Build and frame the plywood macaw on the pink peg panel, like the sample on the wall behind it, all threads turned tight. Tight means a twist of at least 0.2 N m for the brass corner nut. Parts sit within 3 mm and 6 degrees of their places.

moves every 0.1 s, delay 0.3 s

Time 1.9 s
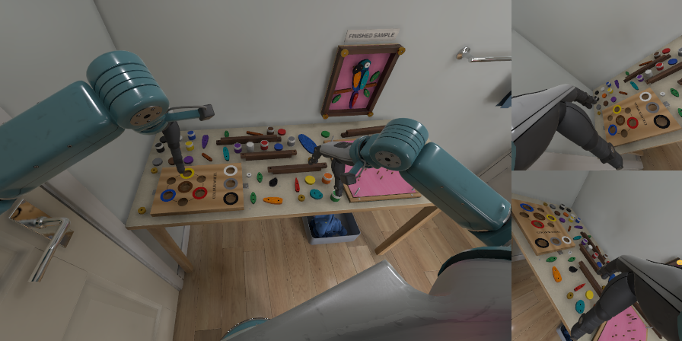C550 R548609340500600500461500592096t515488623i521606624m504606625e613585276 L457582336500600500539500408096t515512623i521394624m504394625e409554273 E477550

hold
B501497500
B504490499
B508479498
B512468496
B515459495
B518452495
B521446495
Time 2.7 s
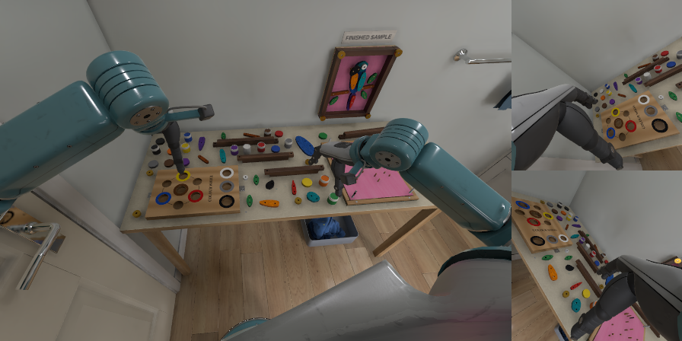C549 R548609340500600500461500592096t515488623i521606624m504606625e612585275 L457582336500600500539500408096t515512623i521394624m504394625e408554272 E477550

B522442494
B523439493
B523438493
B522439493
B521443494
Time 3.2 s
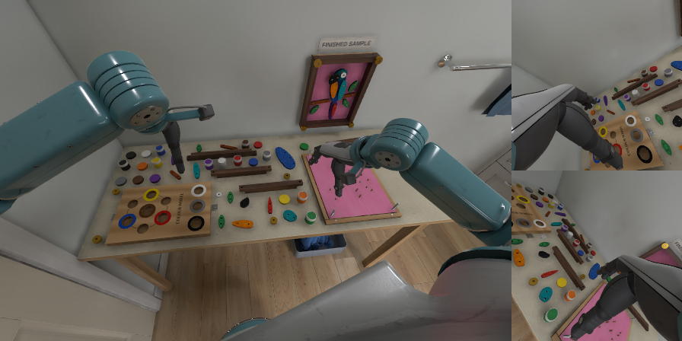C550 R548609340500600500461500592096t515488623i521606624m504606625e610585273 L457582336500600500539500408096t515512623i521394624m504394625e406554270 E477550

B520448494
B518454495
B515461496
B511470497
B507480498
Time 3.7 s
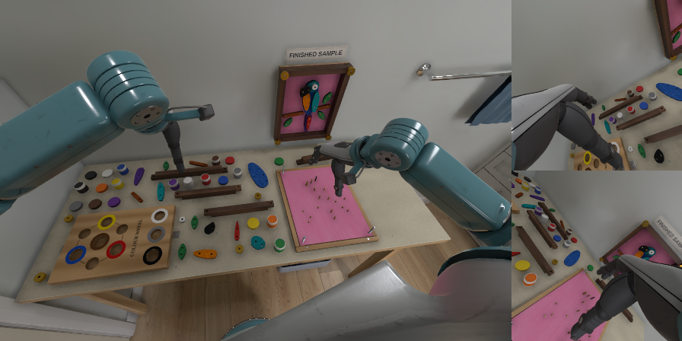C550 R548609340500600500461500592096t515488623i521606624m504606625e610585274 L457582336500600500539500408096t515512623i521394624m504394625e406554270 E477550

B503491499
hold
hold
hold
hold
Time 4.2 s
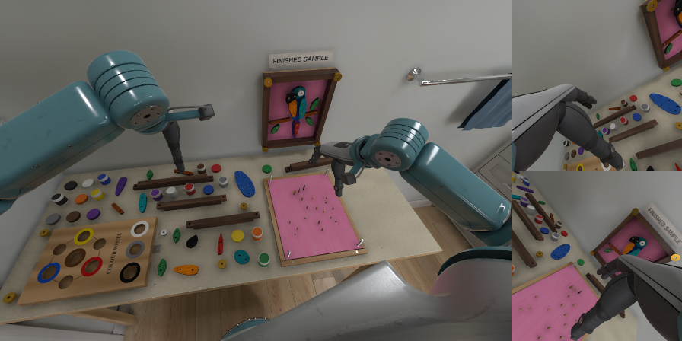C550 R548610340500600500461500592096t515488623i521606624m504606625e612585276 L457582336500600500539500408096t515512623i521394624m504394625e408554272 E477550

hold
hold
Li501500500
Li502500500m501500500
Li502500500m502500500
hold
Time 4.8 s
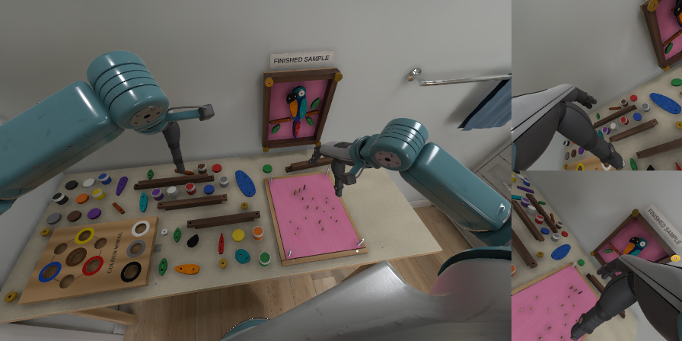C550 R548609340500600500461500592096t515488623i521606624m504606625e613585276 L457582336500600500539500408096t515512623i521394624m504394625e409554273 E477550

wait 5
Ri501500500
Ri502500500m501500500
Ri502500500m502500500
Rm502500500
hold
hold
hold
hold
R500503500 L500503500e502508500
R500510500e500508501 L500510500e505523501
R500518500e501516501 L500518501e506536503
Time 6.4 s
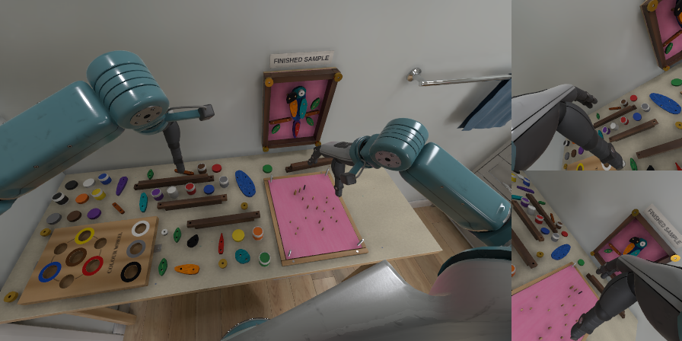C550 R548609340500600500461500592096t515488623i523606624m506606625e613585276 L457582336500600500539500408096t515512623i523394624m506394625e409554273 E477550

R500524501e501521501 L499525501e507542504
R500528501e500523499 L500529501e507545503
R500528500e499524498 L500528500e507543502
R500525499500500500500e499523499 L500525500e506538503
R500523500e500522500 L500523500e505535504
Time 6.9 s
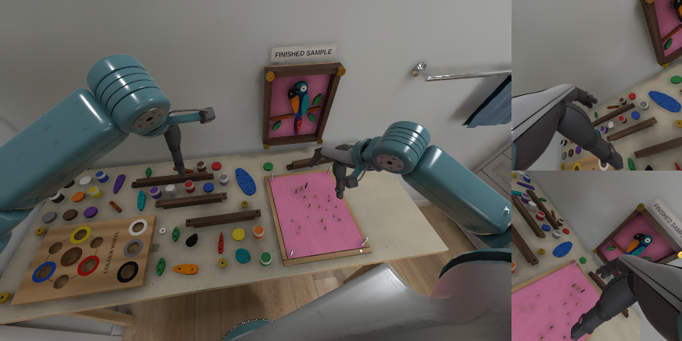C550 R549610338500600500461500592096t515488623i523606624m506606625e614584274 L457583335500600500539500408096t515512623i523394624m506394625e411561272 E477550

R500521500e500522501 L500522500499500500500e506534505
R500521500e499522501 L500521500e507535505
R500520500e499522500 L501520500500500500500e508535505
R500517500e500521501 L501516499e505529506
R500509500e500514502 L500508499e500515506
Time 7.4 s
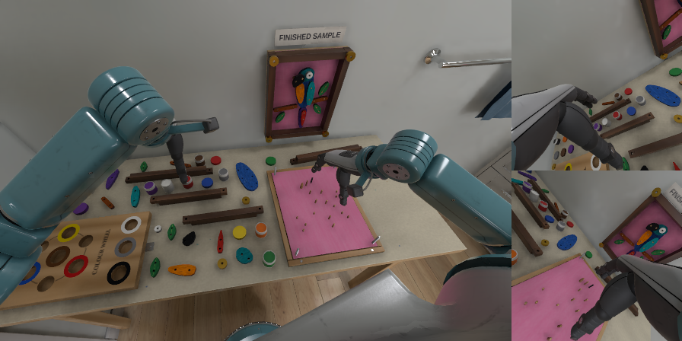C550 R550611334500600500461500592096t515488623i523606624m506606625e615584269 L459584331500600500539499408096t515512623i523394624m506394625e416569269 E477550

hold
hold
hold
L500502500500500500500
R500501500
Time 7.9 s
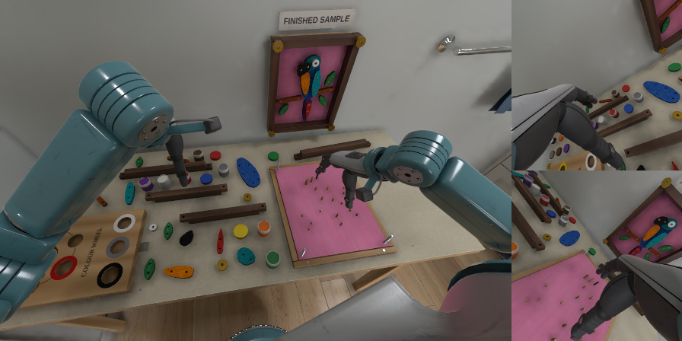C550 R552609331500600500461500592096t515488623i523606624m506606625e617584267 L461581327500600500539500408096t515512623i523394624m506394625e419571269 E477550

E509500
L500500500 E532499
E560498
E580497
E579497
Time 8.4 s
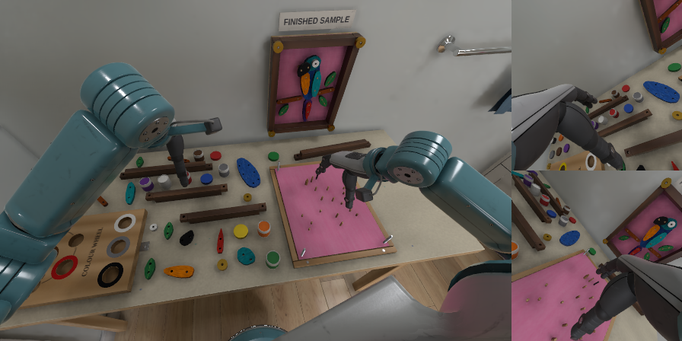C550 R553609331500600500462500592096t515488623i523606624m506606625e617584266 L461582328500600500539500408096t515512623i523394624m506394625e419571269 E477550

E557497
hold
hold
hold
hold
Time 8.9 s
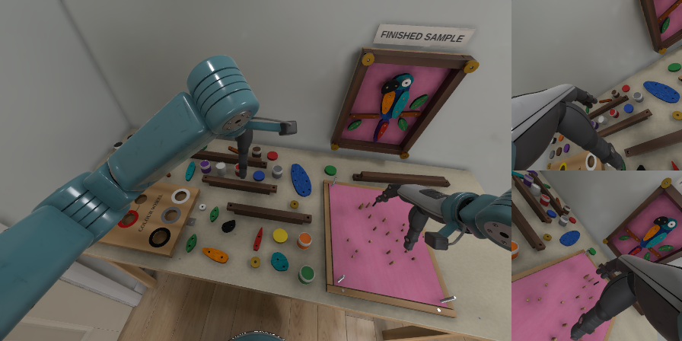C549 R583609307500600500496500600096t515488623i523606624m506606625e622584224 L497582336500600500504500400096t515512623i523394624m506394625e437572295 E498549

hold
hold
R493501510500507500500t500501500i500495501m500498500 L489503496500504500500e480498500
R486502520500514500500t500507501i501490501m500493500 L476507491501508500500e459494499
R478503531500521500500t500512501i501486501m500488500 L463511488500512500500e440490495
R474504537500526500500t500515501i500488500m500488500 L456513485499515500500e433492486
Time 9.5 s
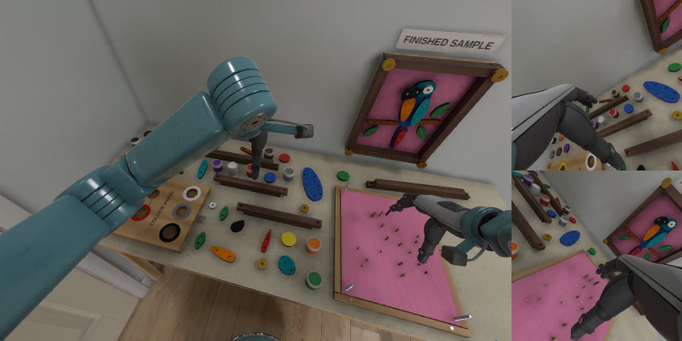C549 R587609303500600500500500600096t515488623i523606624m506606625e621584219 L501582336500600500500500400096t515512623i523394624m506394625e440572298 E500549

R472503541500528500500t500511500i500496500m500488500 L453514484499516500500e434499476
R471502541501527500500t500505500i500497500m500495500 L454514483500516500500
R474502535501523499500t500502500i500499500m501500500 L460512485500514500500
R478502529500520499500t500506500i500496500m500499500 L467510488499512500500
R481501528501518500500t500501500i500499500m500498500e442514527 L470509489499511500500
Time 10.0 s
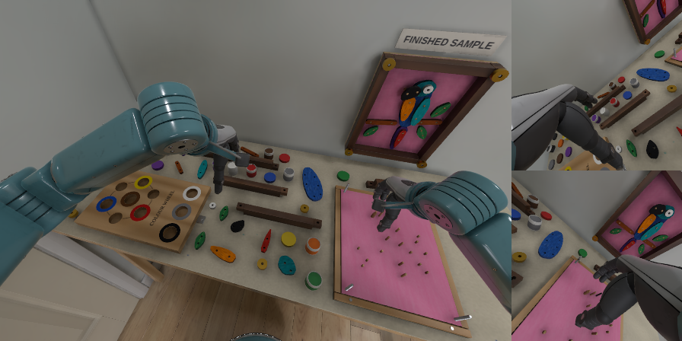C549 R576611319499600499538501592073t515503624i524589626m506592625e609595246 L483587329500600500478500402096t515512623i523394624m506394625e411569292 E500549

R480502530501519500500t500503500i500499500e421518519 L467510489500511500500e465498465
R478504530500521500500t500498500e423508520 L464511487500512500500
R476505532500523500500e439492527 L461512486500514500500
R475506537500525500500e452480533 L458513485500515500500
R474510539500526499500e463471536 L454514484499516500500
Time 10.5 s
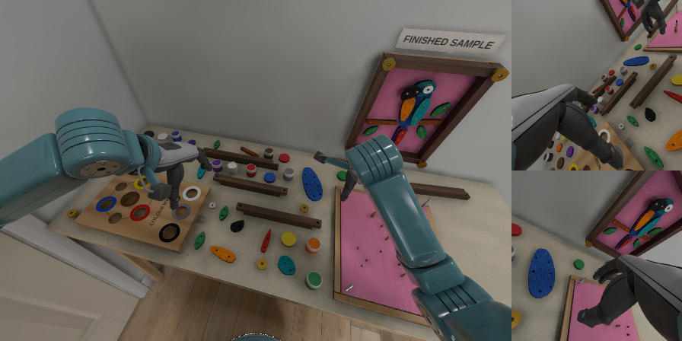C549 R564612336499600500571500571066t515507624i524587626m506589625e578603266 L464593322500600501456501410096t515512623i523394624m506394625e388569275 E500549

R474516537501525499500e474466536 L453514484499516500500
R480521529501520500500e484469529 L456513485500515500500
R490523517501512500500e493480517 L462512486500513500500
R497520508501506500500e499491507 L472508490500510500500
L486504495
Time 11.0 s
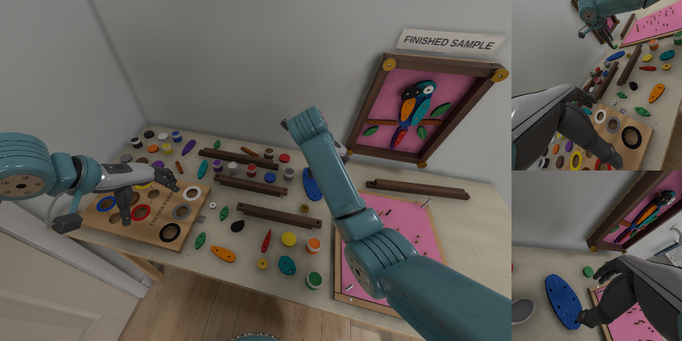C549 R550616355500600499594500533067t515506624i524587626m506588625e554592283 L441600314500600500433500426096t515512623i523394624m506394625e370555249 E500549

R500503501
L500500500
R500501500
R502505499500500501500
R505513497e509504498
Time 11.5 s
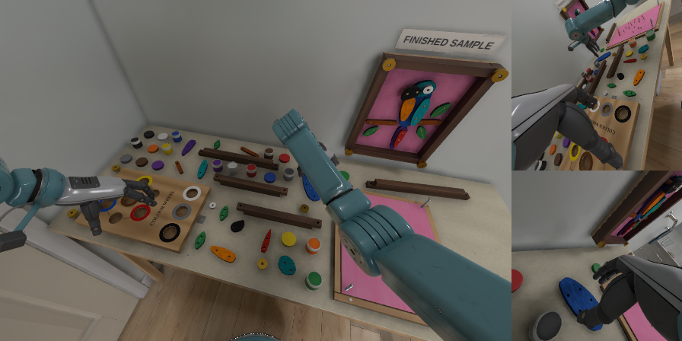C549 R547624360501600500598499522067t515506624i524587626m506588625e552586288 L429603310500600500423500436096t515512623i523394624m506394625e366544239 E500549

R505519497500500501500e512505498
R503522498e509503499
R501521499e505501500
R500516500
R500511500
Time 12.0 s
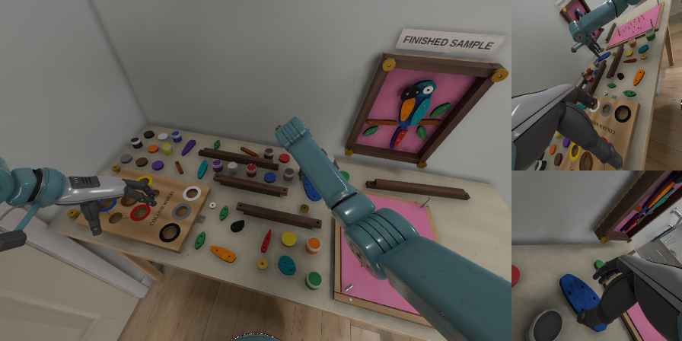C549 R548629359499600500598500522067t515506624i524587626m506588625e555587287 L429603310500600500423500436096t515512623i523394624m506394625e366544240 E500549

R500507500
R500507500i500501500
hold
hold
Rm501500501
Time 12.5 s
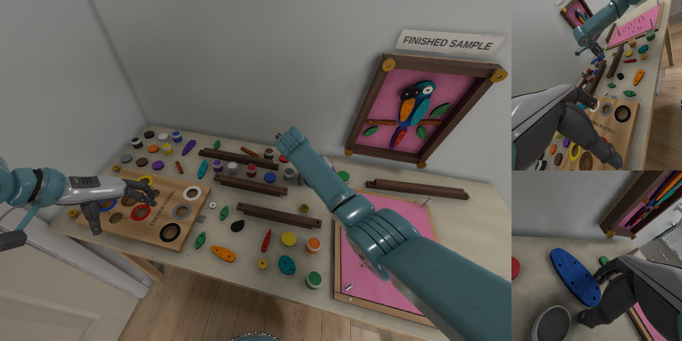C549 R549635359500600501598500521067t515506624i524587626m506588625e556588287 L429603310500600500423500436096t515512623i523394624m506394625e367544240 E500549

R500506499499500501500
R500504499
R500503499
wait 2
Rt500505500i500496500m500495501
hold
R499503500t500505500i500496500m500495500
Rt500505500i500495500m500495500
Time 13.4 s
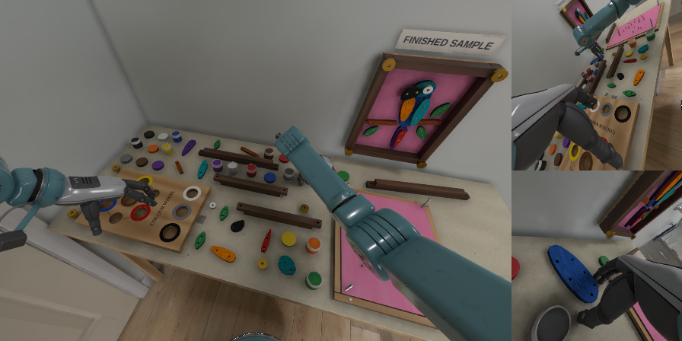C549 R549635359500600500598500521067t515506624i524588626m506588625e556588287 L429603310500600500423500436096t515512623i523394624m506394625e367544240 E500549

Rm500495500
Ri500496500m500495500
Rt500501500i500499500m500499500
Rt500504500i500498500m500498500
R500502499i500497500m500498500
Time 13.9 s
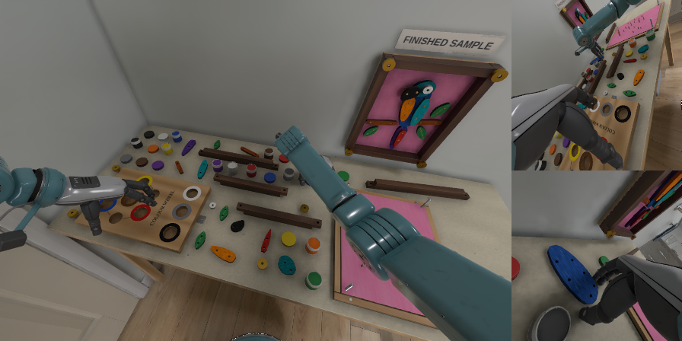C549 R549635359500600500598500521056t515512624i524582626m506584625e556587287 L429603310500600500424500436096t515512623i523394624m506394625e367544240 E500549

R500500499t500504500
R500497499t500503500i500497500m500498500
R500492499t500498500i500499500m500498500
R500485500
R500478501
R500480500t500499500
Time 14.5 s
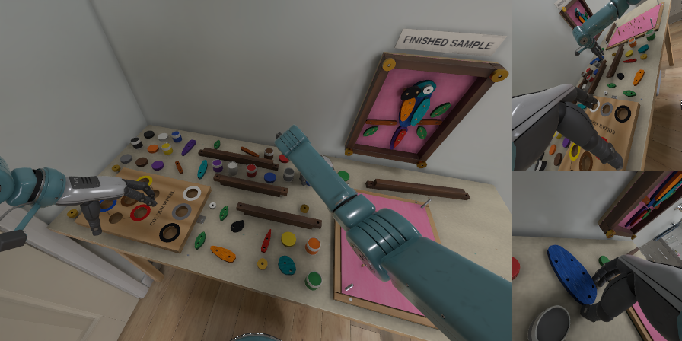C549 R549634359499600500598501521048t515517624i524579626m506580625e556588287 L429603310500600500423500436096t515512623i523394624m506394625e367544240 E500549

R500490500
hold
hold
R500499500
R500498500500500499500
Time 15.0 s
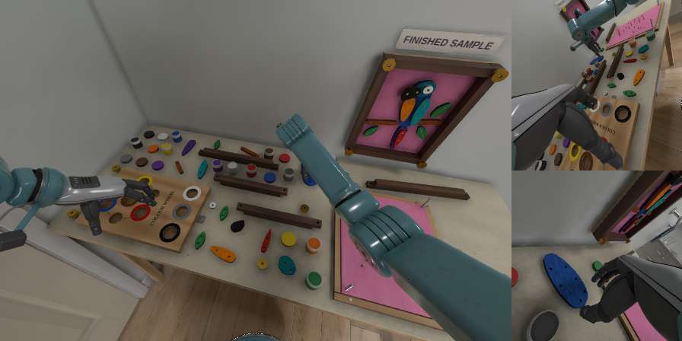C549 R549626359499600500598501521050t515515624i524579626m506579625e557587288 L429603310500600500424500436096t515512623i523394624m506394625e367544240 E500549

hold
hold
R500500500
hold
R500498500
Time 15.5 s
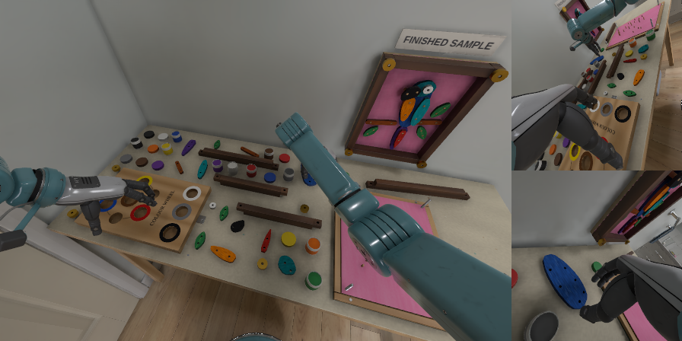C549 R549626359500600500598500521050t515515624i524579626m506579625e557586288 L429603310500600500424500436096t515512623i523394624m506394625e367544240 E500549

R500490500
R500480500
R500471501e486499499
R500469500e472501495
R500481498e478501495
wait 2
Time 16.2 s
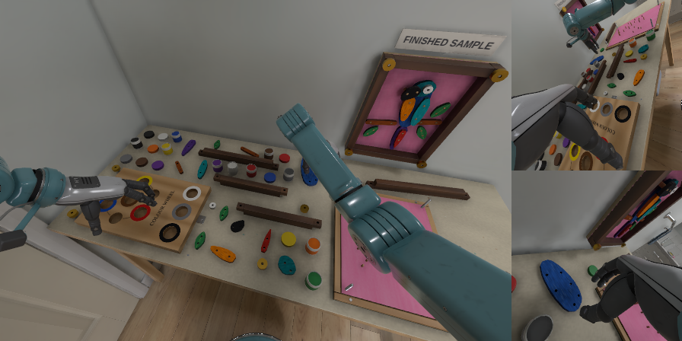C549 R549618359500600500598500522050t515515624i524579626m506579625e555585289 L429603310500600500423500436096t515512623i523394624m506394625e366544240 E500549

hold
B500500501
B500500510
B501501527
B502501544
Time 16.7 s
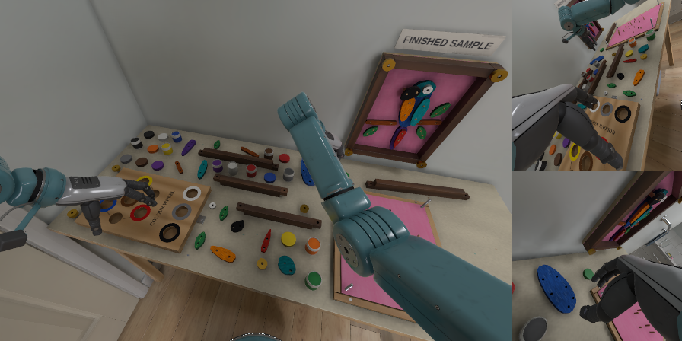C549 R549613359500600500598500521050t515515624i524579626m506579625e550586288 L429604310500600500424500436096t515512623i523394624m506394625e367544240 E500549

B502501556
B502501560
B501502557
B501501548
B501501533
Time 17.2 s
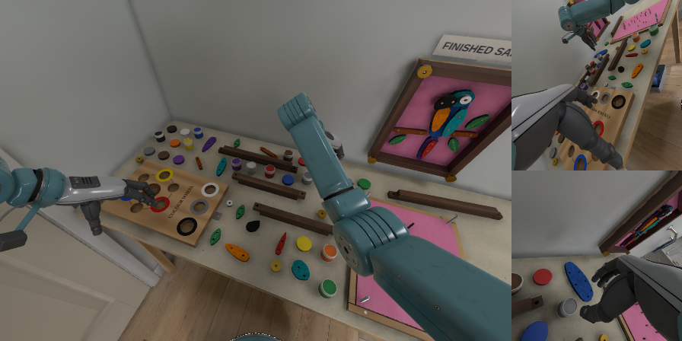C549 R549613359500600500598500521050t515515624i524579626m506579625e550586287 L429604310500600500424500436096t515512623i523394624m506394625e367544239 E500549

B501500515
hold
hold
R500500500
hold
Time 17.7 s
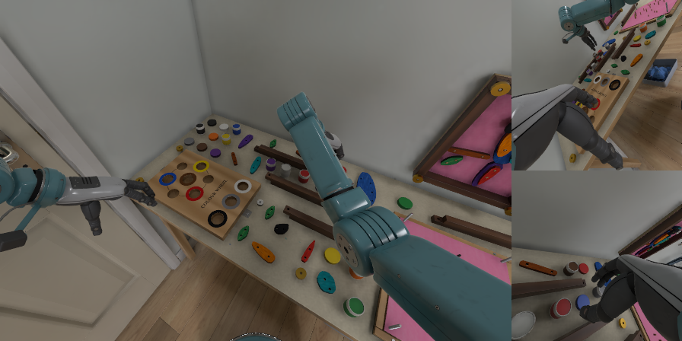C549 R549613359500600500598500521050t515515624i524579626m506579625e550586288 L429604310500600500424500436096t515512623i523394624m506394625e367544240 E500549

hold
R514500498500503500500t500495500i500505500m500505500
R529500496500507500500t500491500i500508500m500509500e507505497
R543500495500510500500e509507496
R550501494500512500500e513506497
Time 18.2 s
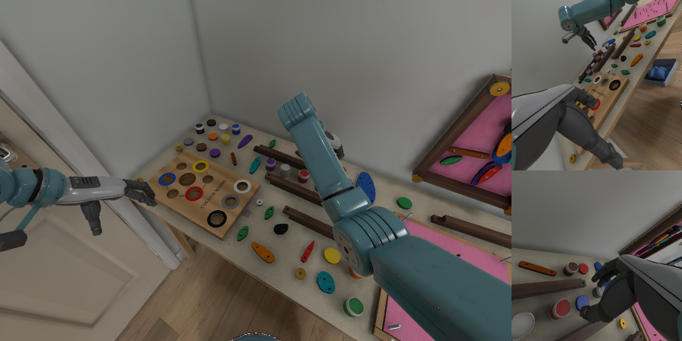C549 R549613359500600500598500521050t515514624i524579626m506579625e550586288 L429604310500600500424500436096t515512623i523394624m506394625e367544240 E500549

R555501493500513500500m500501500e518504499
R555502493500513500500i500501500
R553508493500513499500
R547515494500512499500
R533521495500508500500
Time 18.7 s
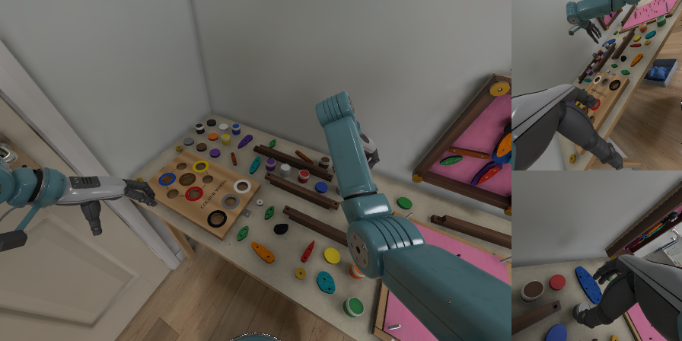C549 R574614356499600500600501501067t515506624i524587626m506588625e556588286 L429604310500600500424500436096t515512623i523394624m506394625e367544240 E500549

R518522497500504500500
R506515499
hold
hold
R500500500
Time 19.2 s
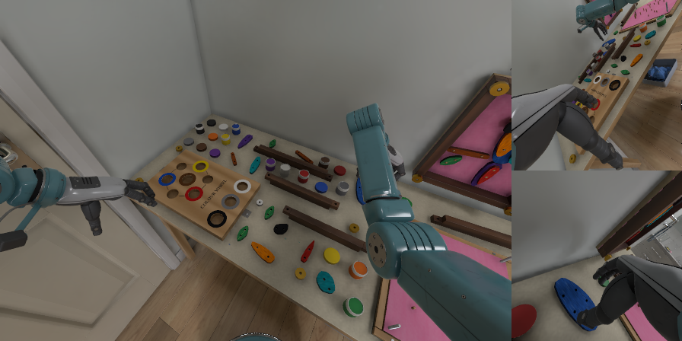C549 R591622353499600500599501486067t515506624i524588626m506588625e564590285 L429604310500600500424500436096t515512623i523394624m506394625e367544240 E500549

R500501500
R500509500500501500500
R500517500
R500521500
R500521500
R500517500
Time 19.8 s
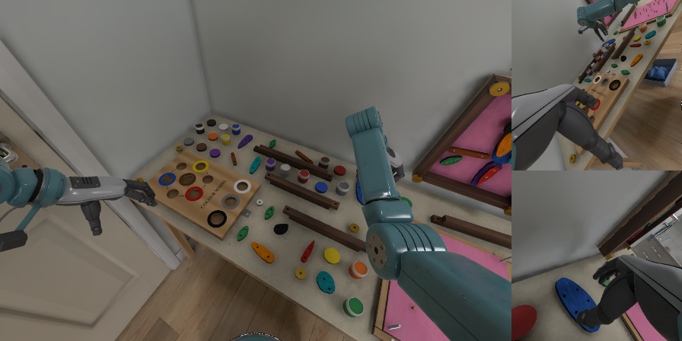C549 R592624353500600500599500485067t515506624i524588626m506588625e564590285 L429604310500600500424500436096t515512623i523394624m506394625e367545240 E500549

R500513500
R500509501
R500506500
hold
hold
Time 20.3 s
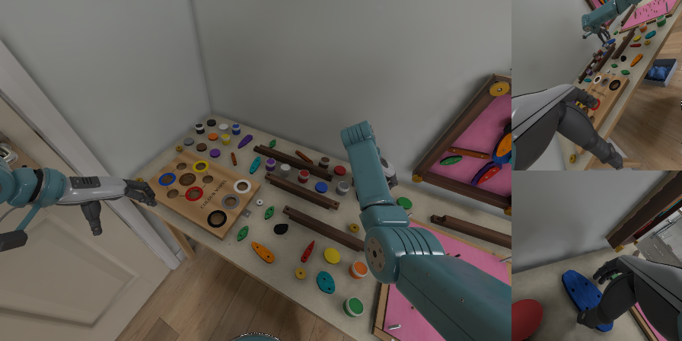C549 R592634353500600500599500485067t515506624i524588626m506588625e564592284 L429604310500600500423500436096t515512623i523394624m506394625e367544240 E500549

Rt500505500i500496500m500495501
hold
R499502500t500505500i500496500m500495500
Rt500505500i500496500m500495500
Rt500504500i500496500m500495500
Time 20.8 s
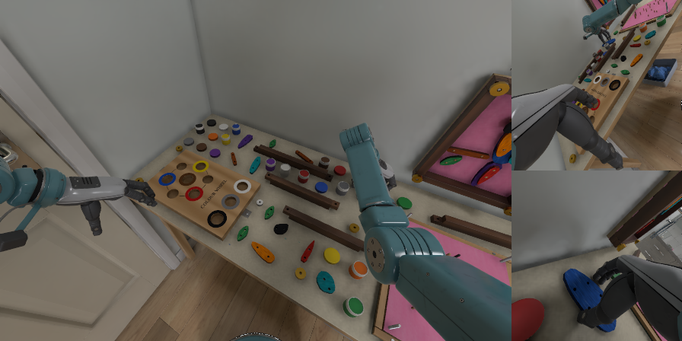C549 R592635353500600500599500485064t515508624i524586626m506587625e564592284 L429604310500600500424500436096t515512623i523394624m506394625e367545240 E500549

Rt500501500i500500499m500499500
Rt500504500i500498500m500498500
hold
R500501500t500505500
R500499500i500497500m500497500
R500495500
R500490500
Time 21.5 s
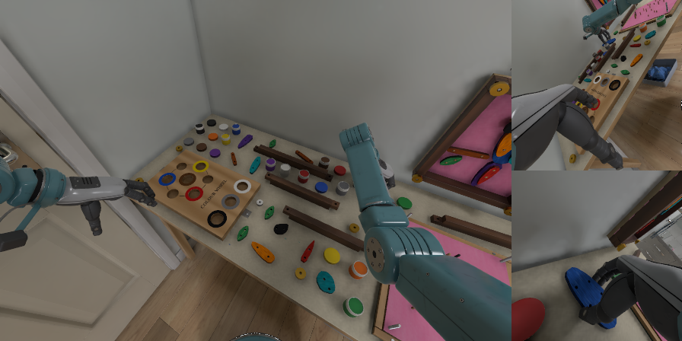C549 R592635353500600500599500485055t515512624i524582625m506582625e564592284 L429604310500600500423500436096t515512623i523394624m506394625e367545240 E500549

R500484500
R500478500
R500480500
R500489500
hold
